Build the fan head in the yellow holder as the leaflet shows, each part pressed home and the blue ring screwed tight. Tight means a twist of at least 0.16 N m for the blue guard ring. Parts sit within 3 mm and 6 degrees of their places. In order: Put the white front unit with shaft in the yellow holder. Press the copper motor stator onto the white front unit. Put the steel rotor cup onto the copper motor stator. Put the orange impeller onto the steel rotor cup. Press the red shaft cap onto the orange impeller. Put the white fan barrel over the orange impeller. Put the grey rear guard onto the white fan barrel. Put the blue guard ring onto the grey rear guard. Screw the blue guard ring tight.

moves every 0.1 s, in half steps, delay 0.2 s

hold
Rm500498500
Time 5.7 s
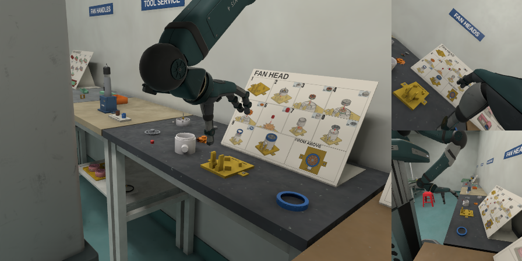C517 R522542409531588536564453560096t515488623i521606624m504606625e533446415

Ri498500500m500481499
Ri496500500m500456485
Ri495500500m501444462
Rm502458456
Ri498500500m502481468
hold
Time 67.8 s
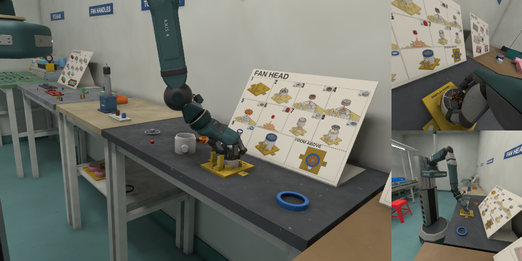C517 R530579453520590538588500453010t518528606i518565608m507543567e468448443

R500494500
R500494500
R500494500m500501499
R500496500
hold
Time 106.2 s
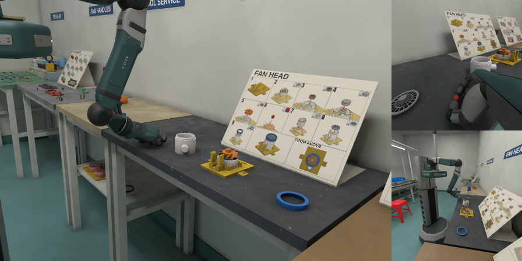C517 R469587504514570570598499481010t518529606i518565607m506543574e457470485

Rt499500501i499500501
Rt499505501i500496501
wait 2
Ri500495500
hold
Rt499502499i500495500
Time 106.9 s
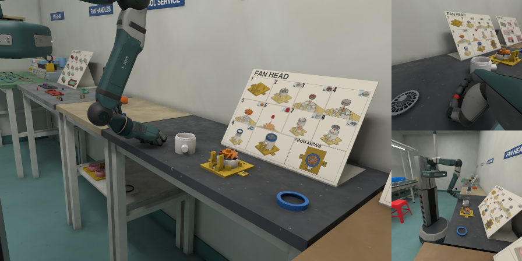C517 R469587504514570570598499481006t519533607i518563608m506544574e457469485

Rt499497499i501495500
Rt499497500
Rt499500500i500499500m501500499
Rt500503499i500499499m501500497
Rt500506498i500497498
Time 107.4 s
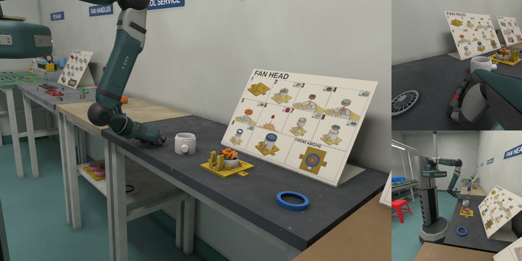C517 R469588504514570570598499481004t519532606i519558607m506544575e457470485

Rt500505498m500500497
Rt500505499i501496499m500500497
Rm500500497
Rm500500497
Ri500495498m500500497
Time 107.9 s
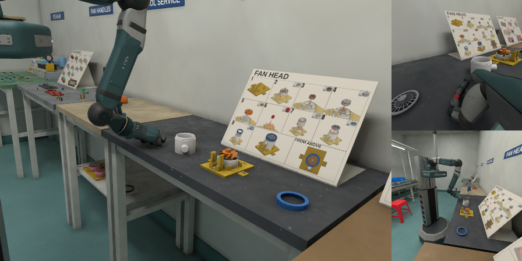C517 R469588504514570570598499481002t519534605i519558607m506544571e457470485

hold
Rm500500497
R498502501
R498496501m500500497
R498488501
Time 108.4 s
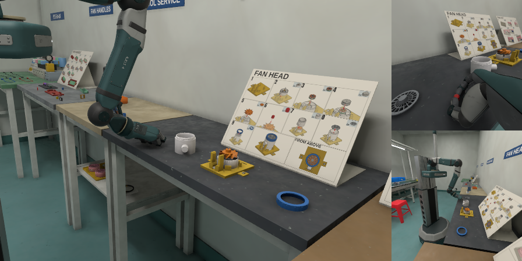C517 R469588504514570570598499481001t519535606i519558607m506544567e457470485

R500478500i501496498m500501497
R499466498t500502499i501498499m500501499
R500456500t499501499i500498499m500500501
R500458500m500499503
R500466500t500502499
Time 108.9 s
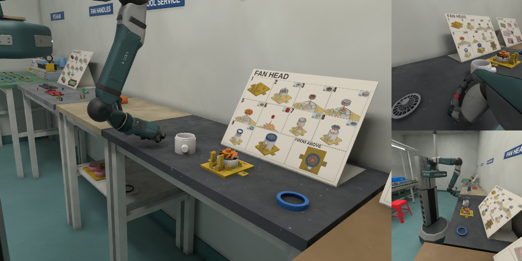C517 R469582504514571570598500481002t518535606i519558607m506545563e457462485

R500478500
R501486502
R498492501
hold
R500498500
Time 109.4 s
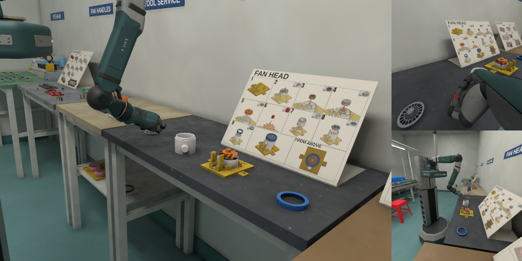C517 R469575504514570570598500481002t518534606i518558607m506544566e456456485

hold
hold
hold
R510496492500504500500
R521490481500508500500
R534484466500512500500
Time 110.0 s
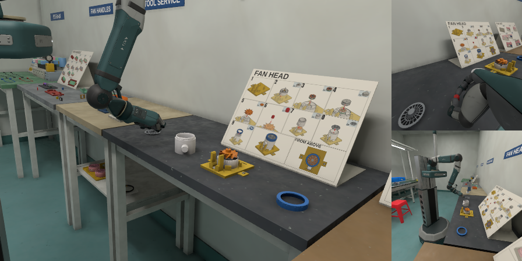C517 R469574503514570570598500480002t518534606i518558607m506544566e457456485

R545478451500518500500
R558472437500522500500
R569470427500524500500
R577476426500526500500
R584482428500524500500m500500501
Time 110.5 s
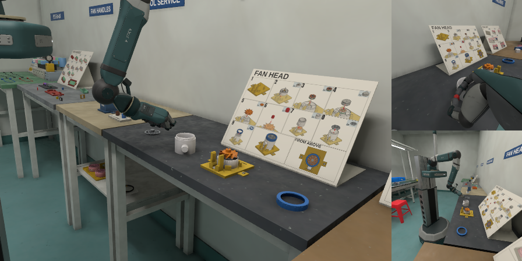C517 R481569492524570567594500466002t518534606i518558607m506544566e461450475

R588488432498522501500i501497499
R592492433498520501500t501503499m500500499
R593498435500520500500t501504499i501496498m500501498
R594502437500518500500
R592504433500516500500t501505498i501495497m500501498
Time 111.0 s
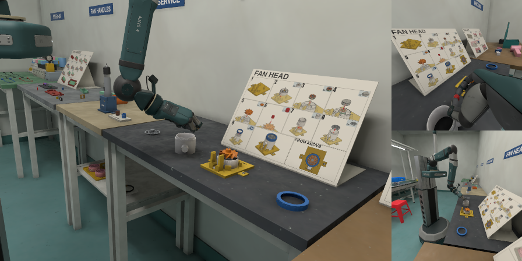C517 R504565474537571560585500447002t518534606i519558607m506544566e465443458

R585504431499516498500
R571506439499514498500
R555506449498510501500i500495498m500500499
R537506462498508501500
R520506475
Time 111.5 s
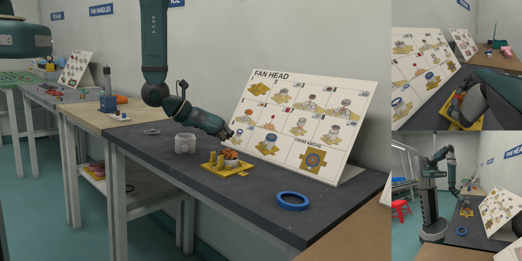C517 R527567457546570554576500435002t519535606i519558607m506545563e467445444

R510506486t500504499i501496498
R504506494500502500500t500502500i501497499
Ri500498499m500499502
Rm500499503
hold
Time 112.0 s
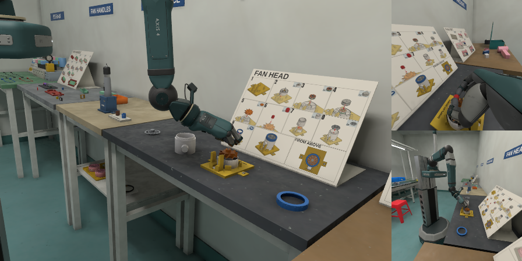C517 R530568454547571553575500434002t519534607i519558607m506545563e468447443

Rm500500502
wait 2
R499506498
R499512498
R499516498
R498516501
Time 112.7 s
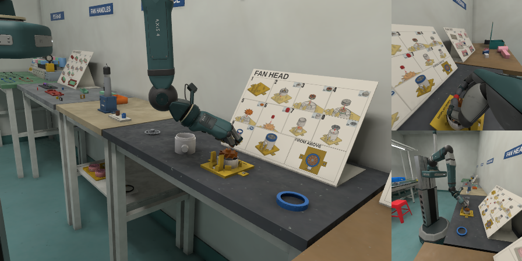C517 R530569453547571553575500434002t519534607i518558608m506544566e468447442

R498512501
R500510500
R499508498
R499506498
R500504500
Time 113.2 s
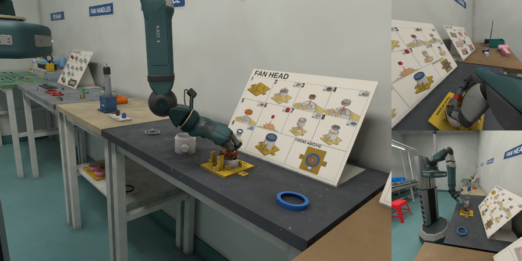C517 R530572453547570553575500434002t519534607i518558608m506544566e469451442

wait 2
Rt500502499
Rt500501500i500499500
R500500500t500499500i500501500
Rt500496501i500503500
Rt500496500i500504500
hold
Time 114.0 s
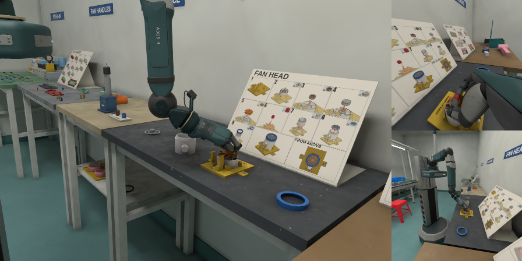C517 R530573453547571553575500434004t519533607i518559607m506544566e469451442

Ri499502500m500499503
Rt499500499i499501500m500499505
Rm500500506
Ri500501500m500500505
R500498500t499500500m500500502
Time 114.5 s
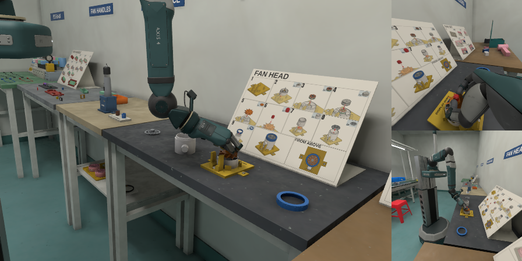C517 R530573453547571553575500434008t519530607i518563608m506543570e469451442

R500492500m500500502
R500486500
R500484500
R501486502
R501490502
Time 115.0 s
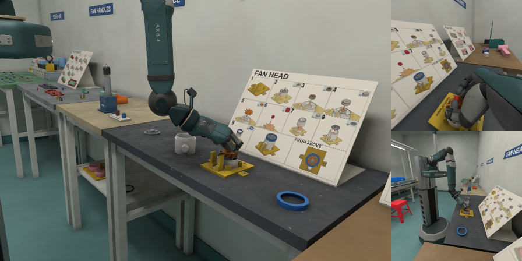C517 R530571453547571553575500434008t518530606i518564608m506543574e468449442

R500496500
hold
hold
R500500500493496505500t500505500i500495500
R500500500487492511500
R502498499485490512500i501495500
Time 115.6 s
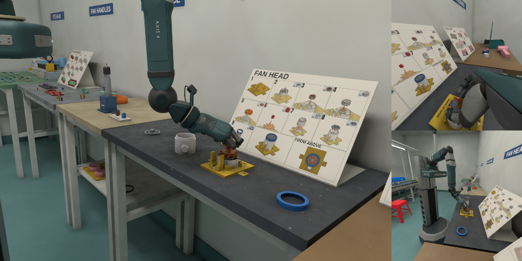C517 R530570453547571553575500434008t518530606i518564608m506544574e468447442

R503498501485488512500i501496500
R501498502485488510500t500501500
R500498500485486510500t500501500i500498500
R500498500485486510500t500502500
R500500500485486510500t500500499i500498499
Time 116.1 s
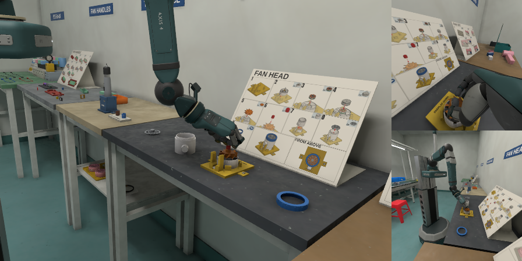C517 R530570453535581547581500441000t518536606i519557608m506544574e467444442

R502500499485484510500t500502500i500499500
R502498499485484510500t500501499i500497499m500500499
R500500500t500501500i500501500m499500500
R500504500i500501500
R500510500t500500501m500500501
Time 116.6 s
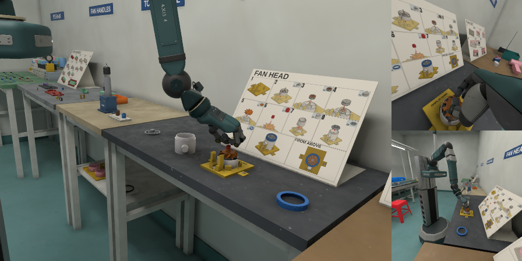C517 R530570453520590538588500453000t518538606i519555607m506544574e466440442

R500512500
R500514500
R500518500t499500500i500499499m500500499
R500522500t500503499i501496498m500500497
R500522500t500506498i501493497
